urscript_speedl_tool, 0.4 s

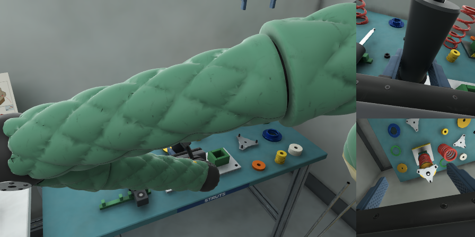R 294 180 1021, 0 100 0, -95 0 -31, 110. L 6 615 726, -39 26 89, 92 0 40, 45. Camera 744, 1 55 83, 100 -2 0

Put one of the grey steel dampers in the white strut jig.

speedl(in_tool([0.001, 0.000, 0.000, 0.00, 0.00, 0.00]), a=5) # right
rq_move(0) # right
speedl(in_tool([-0.013, 0.000, 0.004, 0.00, 0.00, 0.00]), a=5) # left
rq_move(174) # left
